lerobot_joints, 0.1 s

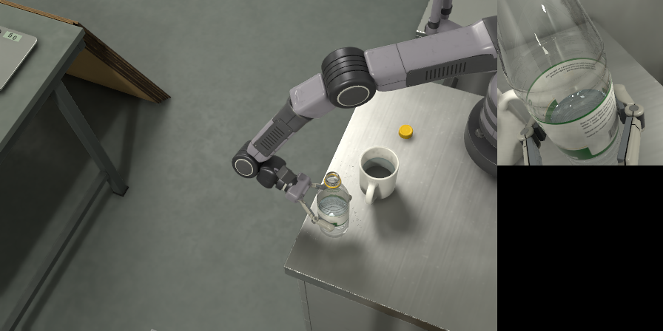R joints 42 87 56 40 104 25, 386 -178 73, -14 96 -25, 99 14 -2, 58. Camera 825 152 1230, -31 -40 -86, -64 76 -12
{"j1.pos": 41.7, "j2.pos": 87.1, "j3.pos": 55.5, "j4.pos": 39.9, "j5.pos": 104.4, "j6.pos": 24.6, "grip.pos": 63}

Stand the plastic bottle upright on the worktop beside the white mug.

{"j1.pos": 41.7, "j2.pos": 87.3, "j3.pos": 55.4, "j4.pos": 39.9, "j5.pos": 104.4, "j6.pos": 24.6, "grip.pos": 100}
